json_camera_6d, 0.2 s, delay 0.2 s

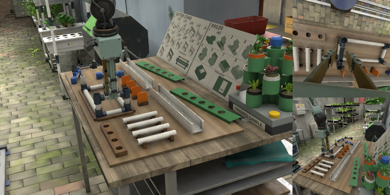R -139 -29 1368, 3 85 52, -35 -48 80, 44. Base. Camera 628, -7 -92 -39
{"arm": {"position": [-0.139, -0.029, 1.368], "rotation": [-0.935, 0.206, -0.290, -0.355, -0.480, 0.802], "gripper": 0.044}, "base": [0.000, 0.000, 0.000]}

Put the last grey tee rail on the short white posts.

{"arm": {"position": [-0.154, -0.085, 1.382], "rotation": [-0.935, 0.205, -0.290, -0.354, -0.481, 0.802], "gripper": 0.044}, "base": [0.000, 0.000, 0.000]}
